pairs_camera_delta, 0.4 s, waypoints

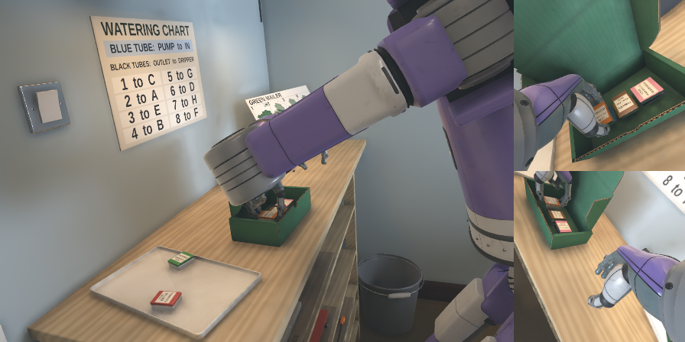R 175 -26 1152, 20 93 30, -97 23 -7, 46, tips 15 16 125, 24 77 125, 6 77 125, -10 41 66. L 29 104 915, 19 95 25, 88 -5 -47, 41, tips 14 -18 124, 24 -74 125, 6 -74 125, -10 -43 56. Base. Camera 1241, -11 -95 -30

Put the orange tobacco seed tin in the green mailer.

R: position x=+0 y=+0 z=+0 grip=-1 thumb thumb_x=+0 thumb_y=+0 thumb_z=+0 index index_x=-1 index_y=+0 index_z=+0 middle middle_x=+0 middle_y=+1 middle_z=+0 ring ring_x=+0 ring_y=+0 ring_z=+0 | L: position x=+0 y=+11 z=+2 rotation rx=+0.4 ry=+0.0 rz=+0.2 grip=-14 thumb thumb_x=+1 thumb_y=-13 thumb_z=-2 index index_x=-1 index_y=+7 index_z=-1 middle middle_x=+0 middle_y=+6 middle_z=-1 ring ring_x=+0 ring_y=+0 ring_z=+0 | base forward=+0 left=+0 turn_left=+0.0
